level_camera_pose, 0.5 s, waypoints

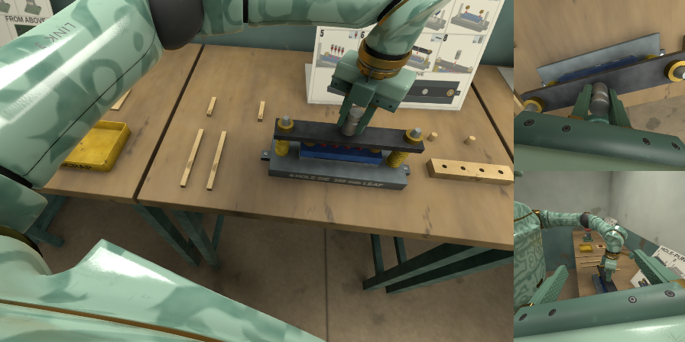R 383 100 178, -91 9 40, 35 -30 89, 110. L 182 344 336, 0 100 0, 81 0 -59, 26. Base. Camera 1331, 0 84 55, 100 0 0
R596525294409509540535470589110 L546586334500600500581500441026 B500500500

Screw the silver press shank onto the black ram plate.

L545586334500600500495500400020
